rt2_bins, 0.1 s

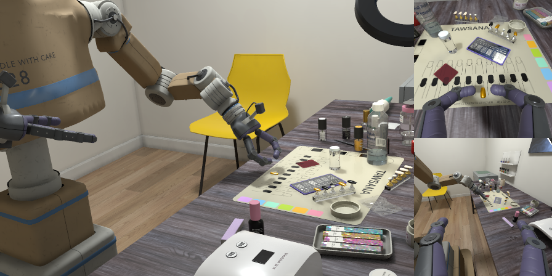R 315 -111 260, 25 91 -34, 96 -28 -4, 126, tips 0 -74 146, 0 74 147. L 480 379 37, 70 -1 -72, -1 -100 0, 24, tips 0 20 130, 0 -20 131. Camera 1012 -661 496, -55 77 -31, 83 55 -9

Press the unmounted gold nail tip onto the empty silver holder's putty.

0 128 128 128 128 128 128 0 128 128 128 128 128 128 128 128 128 128 128 128 207 128 128 128 128 128 128
